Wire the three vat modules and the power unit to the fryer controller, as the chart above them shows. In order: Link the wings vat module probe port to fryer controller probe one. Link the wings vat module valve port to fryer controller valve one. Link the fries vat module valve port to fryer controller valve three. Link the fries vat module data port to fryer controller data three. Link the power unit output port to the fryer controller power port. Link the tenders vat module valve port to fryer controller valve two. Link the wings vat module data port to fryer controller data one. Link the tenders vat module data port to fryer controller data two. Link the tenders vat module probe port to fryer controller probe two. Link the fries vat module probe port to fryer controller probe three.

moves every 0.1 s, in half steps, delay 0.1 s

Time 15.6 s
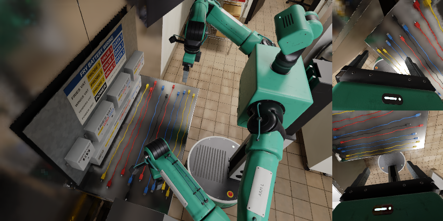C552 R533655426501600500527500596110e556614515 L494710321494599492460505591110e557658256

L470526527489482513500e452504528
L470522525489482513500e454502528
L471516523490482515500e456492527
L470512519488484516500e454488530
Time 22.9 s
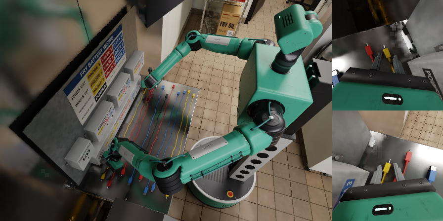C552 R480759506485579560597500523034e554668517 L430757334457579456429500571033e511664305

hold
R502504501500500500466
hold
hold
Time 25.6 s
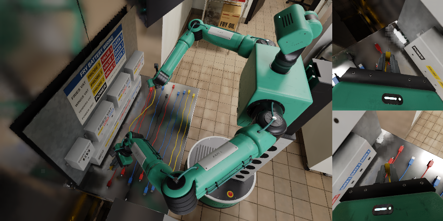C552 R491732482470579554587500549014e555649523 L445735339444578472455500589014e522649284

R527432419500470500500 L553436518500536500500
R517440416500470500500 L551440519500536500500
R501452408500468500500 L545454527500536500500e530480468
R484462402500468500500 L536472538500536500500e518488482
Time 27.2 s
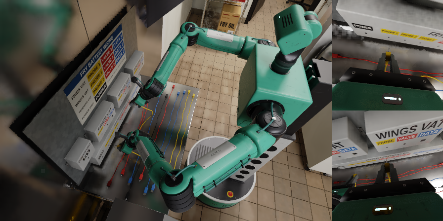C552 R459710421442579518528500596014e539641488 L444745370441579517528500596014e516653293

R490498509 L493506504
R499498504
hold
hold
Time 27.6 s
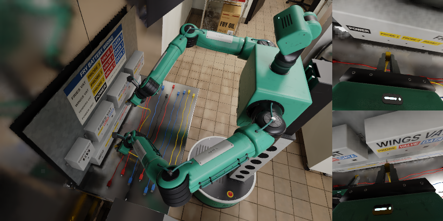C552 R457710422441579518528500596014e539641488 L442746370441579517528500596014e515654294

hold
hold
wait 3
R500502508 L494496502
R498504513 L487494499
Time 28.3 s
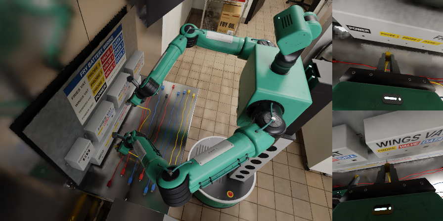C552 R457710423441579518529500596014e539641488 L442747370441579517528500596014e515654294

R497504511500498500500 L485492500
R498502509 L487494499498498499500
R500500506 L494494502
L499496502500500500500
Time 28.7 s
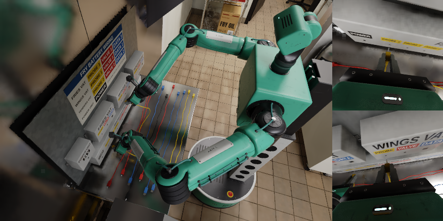C552 R455712425441579517528500596014e539642489 L438746370441580516527501596014e514653296

hold
hold
hold
R498498501 L499498502
R494498502 L495498504
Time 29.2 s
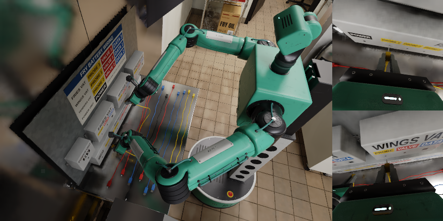C552 R455712425441579517528500596014e539642489 L438746370441579516527501596014e514653296

R493498504 L493498504
R493498504 L495498504
R495498504501500502500 L495496504
R495496504 L492496502
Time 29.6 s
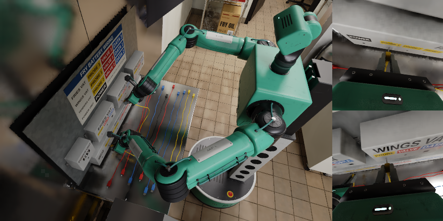C552 R453712425441579517528500596014e539643488 L436746371441579516527501596014e513653298

R493496504 L490496503
R493498504 L490498503
R491498505 L488498503
R489498505 L488500503
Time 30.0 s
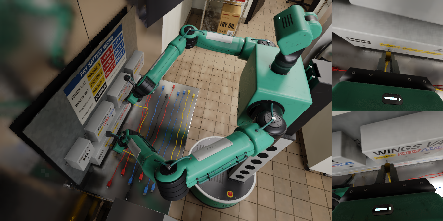C552 R452712426441579517528499596014e539643487 L435746371442580516527500596014e513653299

R487498506 L488500503e494498514
R489498505 L485500504e492498517
R487498506 L483500505e492500517
R483498507501500502500 L481500506
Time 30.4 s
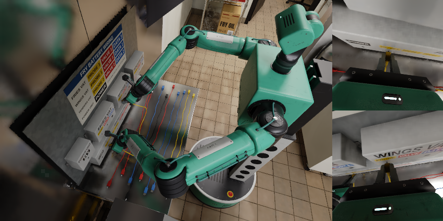C552 R451712426442579517528499596014e539643486 L434745372442580516527500596014e512652301

hold
hold
hold
hold
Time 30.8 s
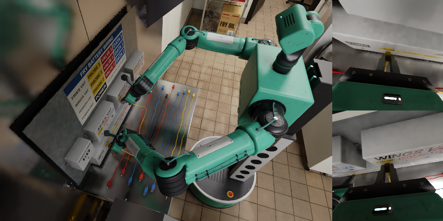C552 R449712426442579518528499596014e539643486 L433745372442580516527500596014e512652301

R501498502 L498498501
R506498500 L506496500
R506498500 L508496500
hold
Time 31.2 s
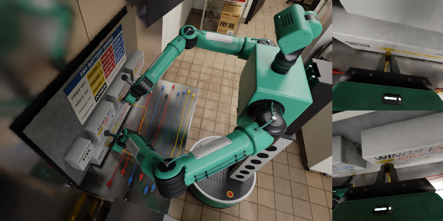C552 R449712426441579518528499596014e539643487 L433746372441579516527501596014e512652300

hold
R506498500
R508498500
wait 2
R504496501500500500500
hold
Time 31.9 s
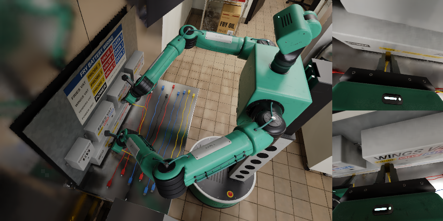C552 R449712426440578518528499596014e539643487 L433746372441579516527501596014e512652300

hold
hold
R504496501
hold
hold
hold
R504496501500500500514 L508496500500500500514
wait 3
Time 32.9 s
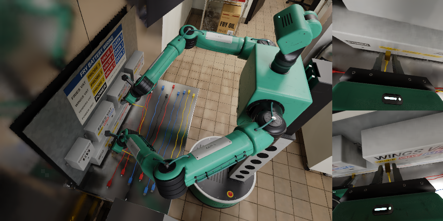C552 R450711426441578518528499596028e539643487 L434745371441579516527500596028e513652299

R502500501 L502498501
R510494499 L508492498
R523488493 L519484494
R542480488 L537470490
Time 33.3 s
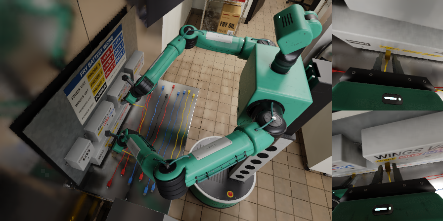C552 R451711426441579518528499596028e539642487 L435745371441579516527501596028e514652298

R563480486 L552458485
R576484491500506500500e501492510 L567448481e528474452
R581492500499512498500e504492515 L579442477e534472444
R578504519499520498500e507492519 L578440475500498500500e536474444
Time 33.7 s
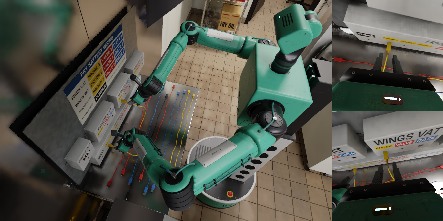C552 R465707423441578519530499595028e540638492 L447735367441579516527500596028e520646286

R574512539500528500500 L571442471500494500500
R569514551500532500500 L551444467498486501500
R565516558500536500500 L533450463498476501500
R559518562500538500500 L518454460499468498500
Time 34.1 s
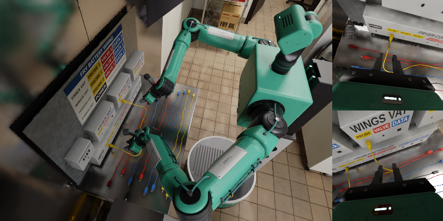C552 R480710431446579531549500587028e542638498 L461723360440579511519501598028e529643276

R552518566500538500500 L506458457500466500500
R546518572499538498500 L503464453500464500500e509488493
R539516576499538498500 L501472452500464500500e505490496
R531514580500536500500 L496486451498464501500e500496500
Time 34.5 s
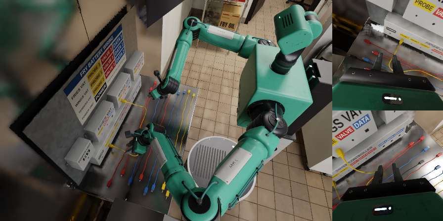C552 R491714446457579544572500569028e545640506 L462715350439579496493500600028e532641273

R529514579500536500500 L491502446498462501500e497502503
R527518580500536500500 L488514445500462500500e493506506
R522518577502536499500 L487518448500464500500
R512526571502538499500 L486524452498464501500
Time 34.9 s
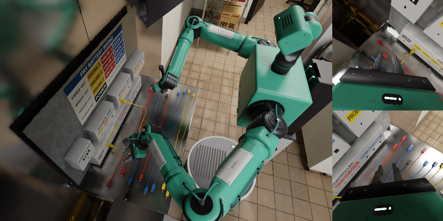C552 R496717461469579553586500550028e549642512 L460716340442579481469500595028e532641273

R504538563500538500500 L483530461498464501500
R489546557500536500500 L476534474500464500500
R479552552500534500500 L472540483500464500500
R476554548500536500500 L471540487498464501500e460518549
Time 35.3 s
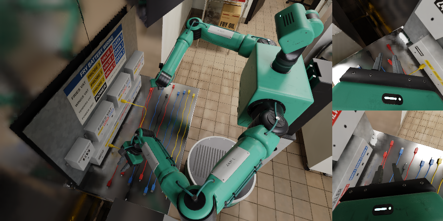C552 R496727477488579561598500520028e550650516 L455724330451579464441500581028e526645279

R476554546498536501500 L471540487500464500500e459514551
R476554546499536502500 L471540487501464502500
R478552546501534502500 L472542489501464502500
R479550543500532500500 L472542489500466500500
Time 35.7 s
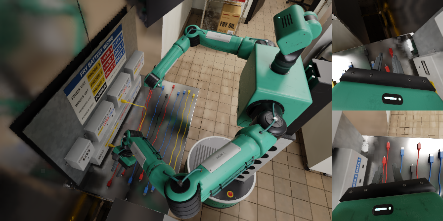C552 R490739487505579561600500492028e549660512 L448733327462579451421500561028e518650289

R481544537500528500500 L472542489500466500500
R487530527501520502500 L474540491500466500500
R494518516501512502500 L479536492498470501500
R498506509 L484524494498478501500
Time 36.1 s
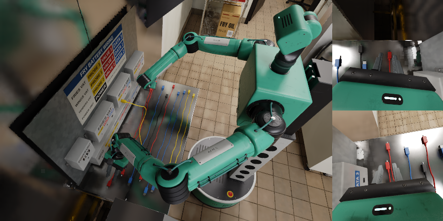C552 R486748494516578560596500474028e548666508 L441743325477579443408500538028e513657300

L491512498501486502500
L498504501501494502500
hold
L502496501500500500500
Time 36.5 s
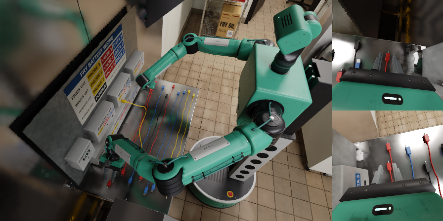C552 R485749495517578560596500473028e548666508 L439746324482579441404500530028e512659303

hold
R502502501498498501497 L502500499
R504516505498492501500 L498516499500502500500e494508516
R505532509500488500500 L497532497
R504542507500490500500 L498540499500502500500
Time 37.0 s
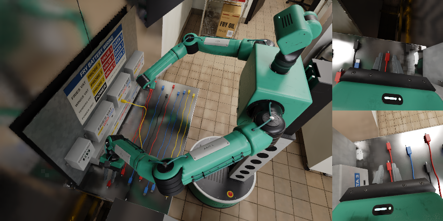C552 R486750495515579560597500475025e549667508 L439748324482579441405500530028e511660304

R504540505500492500500 L500540500
R502528501 L502526499
R502516501 L504514499
hold
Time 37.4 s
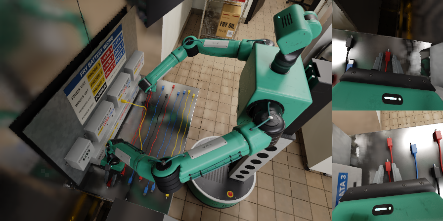C552 R486758496512579561598500481025e549671507 L438756323481579441405500531028e511665306

R502508499 L501500504
hold
hold
R502508499499500502475
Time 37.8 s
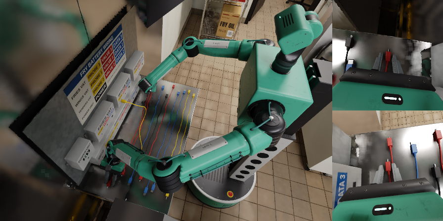C552 R486759496512578561598500481025e549671506 L438757323481579441405500531027e511665307

hold
hold
hold
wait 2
L501500502500502500472
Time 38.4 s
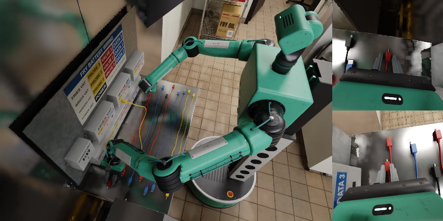C552 R486759496512578561598500481014e549671507 L438757323481579441405500531028e511665307

hold
L502500501
hold
R501506502 L502498501
R502500499 L507492502
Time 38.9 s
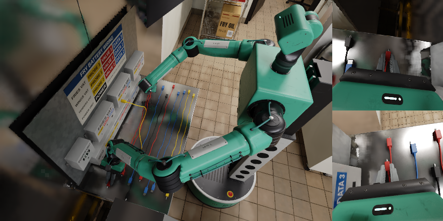C552 R486759496512578561598500481014e549671507 L438757323480579441405500531014e511665307

R505492494 L510480507
R507478490498498501500 L517462514500504500500
R513464486498494501500 L526446519500510500500e503464480
R513458482500490500500 L537438527500520500500
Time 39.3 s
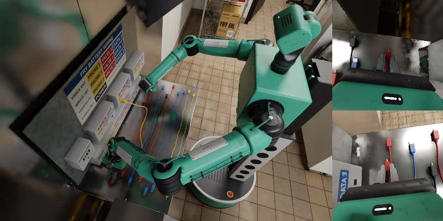C552 R487755494510579561599500484014e549668509 L441750326478579442406500535014e512660303

R513460482500484500500 L541434534500526500500
R513462480500478500500 L543434540500530500500
R513462480500474500500 L544434544500534500500
R513462480500472500500 L544434546500536500500e512462476
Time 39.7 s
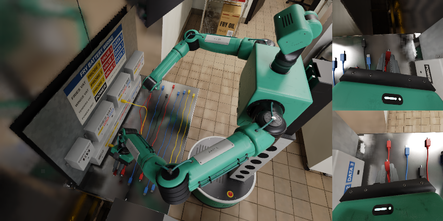C552 R489747490502579561600501497014e550663512 L449738333467579448415500553014e515653296

R512462478500472500500 L546434545498534501500e510462478
R512462478500472500500 L546434545500534500500e513468482
R512462478500472500500 L545438547500534500500e512470482
R512462478500474500500e506474513 L541448555500534500500
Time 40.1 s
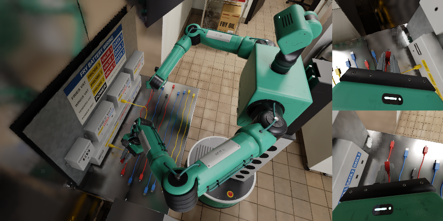C552 R491739485488579560598500519014e551656516 L459724343454579459433500574014e518645289

R512464478500474500500e506480513 L536462567500536500500e495484510
R515466479500472500500 L531478579500536500500e486488523
R510460478500472500500 L527486588500534500500e478492533
R514464477500472500500 L528494590500534500500e475498543
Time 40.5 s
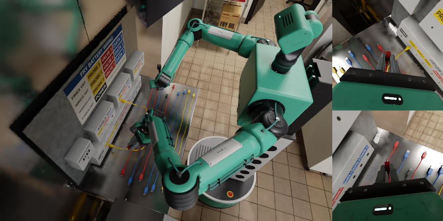C552 R494730479474579556591500542014e553648520 L467717361444579474458500591014e517641292

R514462477500474500500 L527496592500536500500e474498547
R514462475500474500500 L527494592500536500500e475496545
R512464476500472500500 L528496592502534499500e477500544
R509466474500472500500 L523502589502534499500e478504548
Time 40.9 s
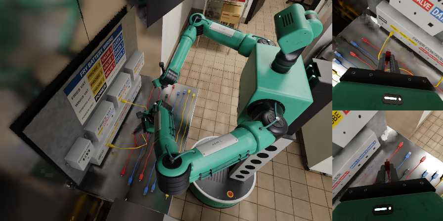C552 R497722473463579549580501560014e555642523 L472716382439579490483500599014e512640302

R503468474500472500500 L517510587500536500500e479506550
R494472471500472500500 L506522579500536500500e482512545
R484476467500472500500 L494536573502534499500e484522540
R477480465500472500500 L481548566502532499500e486526537
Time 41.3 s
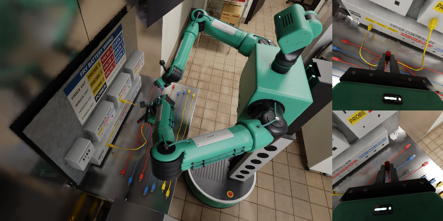C552 R496717468454579541567500574014e556638524 L473720398439579504507501600014e508641310

R473482464500472500500 L473554558500530500500e486530539
R471482465500472500500 L466554547500522500500e489530534
R473482464501472502500e496500495 L460552534502514501500e492532531
R474482462501472502500e493492490 L455548523e491530527
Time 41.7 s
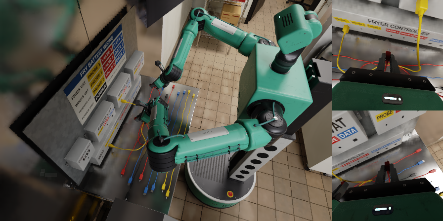C552 R489713460447579531550500587014e555635522 L466732410441579516526501597014e505647318

R475484463500474500500 L451544516
R477490469500476500500 L451542512500500500500
R480494474498480501500 L458538512
R489500482498488501500 L469526509
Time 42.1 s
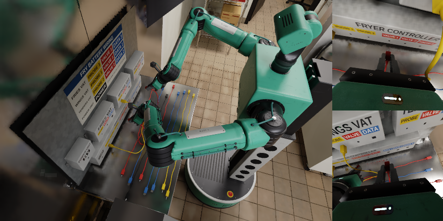C552 R483710452442579520532500595014e554634519 L455742413441579517528500596014e504653325

R498502492500494500500 L481516506
R501500498
L499500498
R502498499
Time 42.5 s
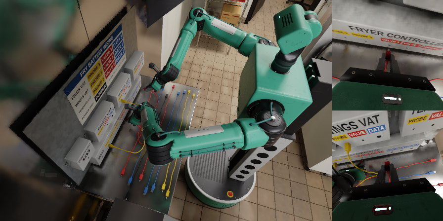C552 R482711450441579517528500596014e553634519 L451745414441579517528500596014e504657327

hold
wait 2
L501498502
L497498503
L495498504498500501500
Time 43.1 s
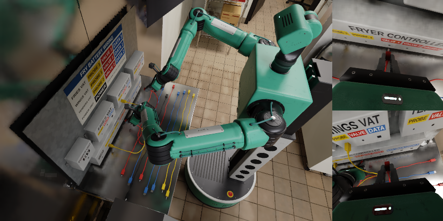C552 R482711450441579517528500596014e553634519 L450746415441579517528500596014e504657328

L492498502e497496518
L492498502
L493498504
L493498504
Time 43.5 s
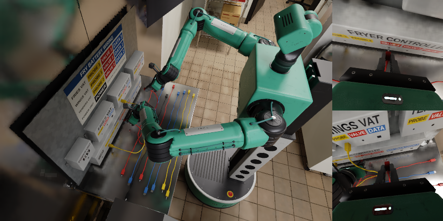C552 R482711450441579517528500596014e553634519 L448746415441579516528501596014e503656330

L492498502
L492498502
L490498503500498500500
L487498504
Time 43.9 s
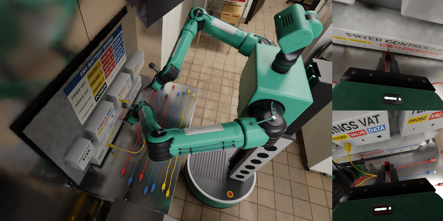C552 R482711450441579517528500596014e553634519 L447746416441579516527501596014e503656331

L485498504
L483498505
L481498506
L481498506
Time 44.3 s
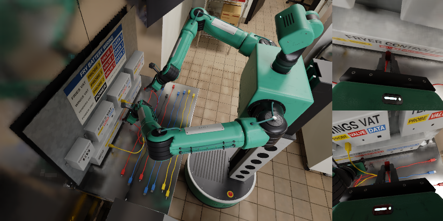C552 R482711450441579517528500596014e553634519 L446746416442580516527501596014e503656331

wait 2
L488498503
L496498501
L506496498
hold
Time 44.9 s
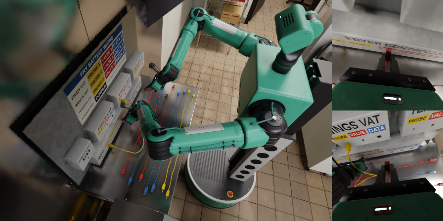C552 R482711450441579517528500596014e553634519 L446746416442580516527501596014e503656332

L506496498
hold
hold
L502496499
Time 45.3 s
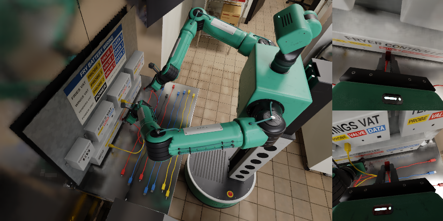C552 R482711450441579517528500596014e553634519 L446746416441579516527501596014e503657331

hold
hold
L504496499
L502498499
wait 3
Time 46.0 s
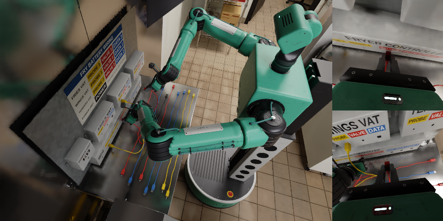C552 R482711450441579517528500596014e553634519 L446746416441579516527501596014e503657331

L502498499500500500514
hold
hold
L508494498
